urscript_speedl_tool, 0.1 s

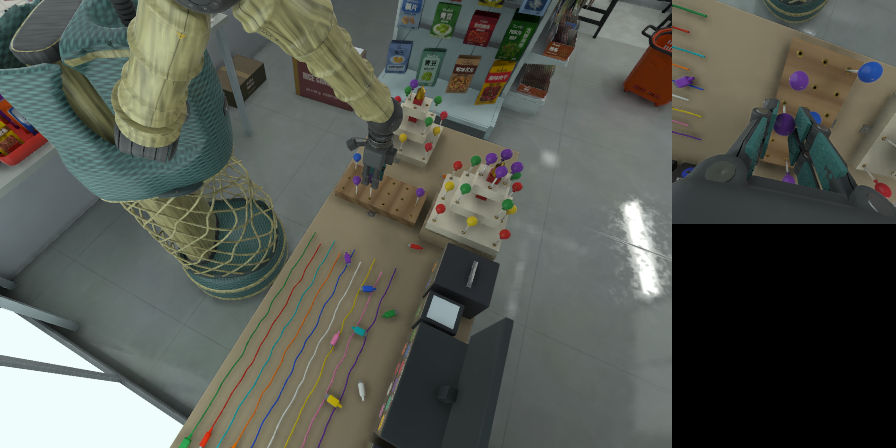R 123 743 602, 0 100 0, 44 0 90, 24. Base. Camera 1704, 2 86 51, 100 -2 0

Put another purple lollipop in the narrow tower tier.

speedl(in_tool([-0.003, 0.059, -0.186, 0.00, 0.00, 0.00]), a=5)
rq_move(211)
set_base([0.000, 0.000, 0.00])
